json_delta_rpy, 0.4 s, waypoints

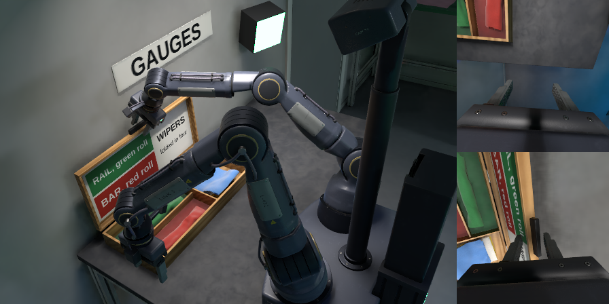R 703 28 303, 53 0 -85, 85 -1 53, 41. L 374 369 182, 0 0 -100, -100 1 0, 78. Base. Camera -217 772 1068, 48 -62 -62, -82 -57 -7

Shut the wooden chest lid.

{"right": {"position": {"x": -13.0, "y": 0.7, "z": 0.9}, "rotation": {"roll": 0.0, "pitch": 0.4, "yaw": 0.0}, "grip": 0.28}, "left": {"position": {"x": 0.0, "y": -0.2, "z": 0.1}, "rotation": {"roll": -0.6, "pitch": -0.1, "yaw": 0.0}}, "base": {"forward": 0.3, "left": 0.0, "turn_left": 0.0}}
